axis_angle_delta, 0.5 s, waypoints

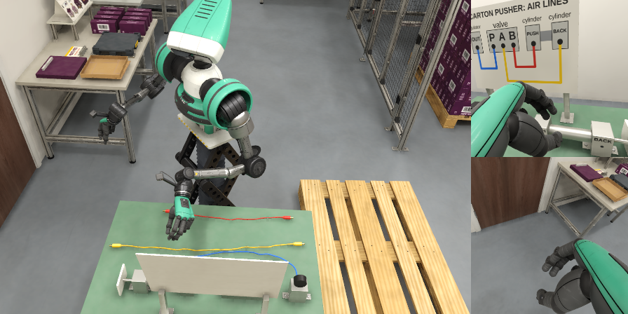R 381 -294 137, 31 9 -95, -7 -99 -12, 27, tips 15 26 125, 24 68 126, 6 68 125, -10 40 66, -21 39 60. L 403 416 193, 60 20 -77, -10 -94 -32, 26, tips 15 -26 124, 24 -68 125, 6 -67 126, -10 -41 66, -22 -39 60. Base. Camera 769 1290 1380, -45 -61 -66, -82 57 3

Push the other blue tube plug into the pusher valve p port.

right position: 0.0 0.0 0.0; gripper: 2.7; thumb: 0.0 0.0 0.0; middle: 0.0 0.0 0.0; ring: 0.0 0.0 0.0; little: 0.0 0.0 0.0
left position: -7.3 -2.6 -13.5; rotation: 0.07 0.85 -0.52 24.5; gripper: 2.7; thumb: 0.0 0.0 0.0; index: 0.0 0.0 0.0; middle: 0.0 0.0 0.0; ring: 0.0 0.0 0.0; little: 0.1 0.0 0.0
